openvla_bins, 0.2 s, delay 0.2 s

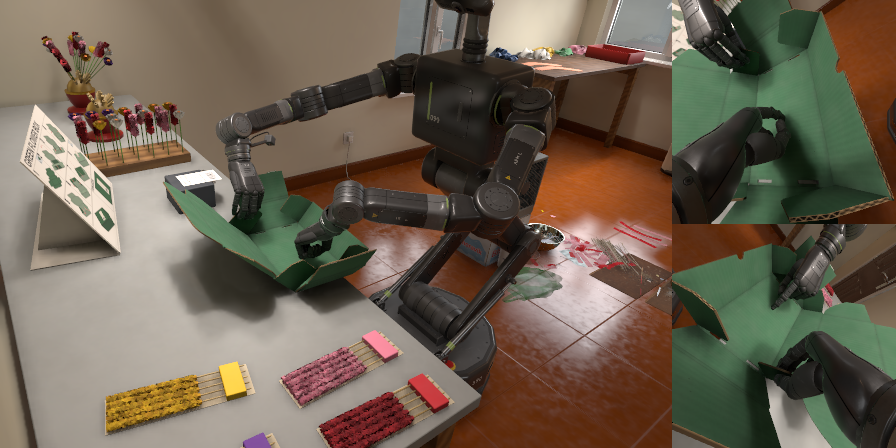R -229 -27 1251, -20 87 46, 58 48 -66, 0, tips 16 39 123, 21 51 125, 5 51 125, -13 51 121, -28 49 109. L -42 97 1155, 3 89 45, 81 24 -54, 0, tips 33 -78 95, 29 -110 121, 6 -40 64, -9 -38 59, -21 -37 55. Base. Camera 1439, 6 -87 -50

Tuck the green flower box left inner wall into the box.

132 130 130 128 128 128 0 128 128 128 128 127 127 128 128 128 128 127 127 128 128 128 128 128 128 128 128 128 0 128 128 128 128 128 128 128 128 128 128 128 128 128 128 128 128 128 128
